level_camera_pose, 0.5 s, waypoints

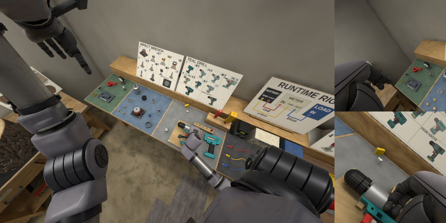R 170 814 259, -2 100 0, 40 1 92, 37, tips 15 21 124, 23 72 125, 5 73 125, -11 40 63, -27 38 57. L -273 227 309, 0 100 0, 67 0 -74, 96, tips 15 12 123, 26 -105 124, 5 -106 125, -16 -106 122, -40 -102 103. Base. Head -42 61. Camera 1725, 0 87 49, 100 0 0
R543703315498600500540501592037t500500500i500500500m500500500r500500500l500500500 L432557327500600500567500426096t500500500i500500500m500500500r500500500l500500500 B500500500 E500500

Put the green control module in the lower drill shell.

R530700321500600499477501597037m500498500r500500503l500500502
